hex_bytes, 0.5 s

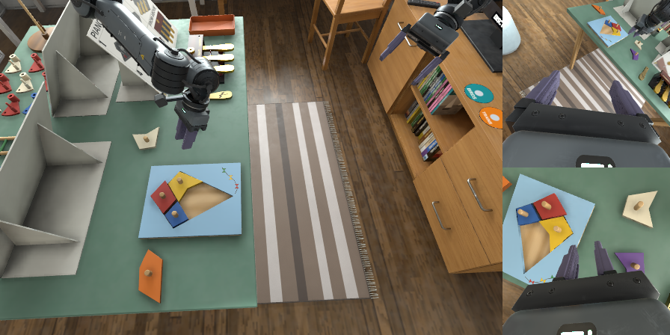R -210 618 444, -40 87 -28, -57 0 82, 32. L 377 466 558, -66 58 -49, -68 -16 72, 94. Camera 1494, -2 87 49, 100 2 0

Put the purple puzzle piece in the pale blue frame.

502C0D71D70D7C79EDA9B800800800800800800000
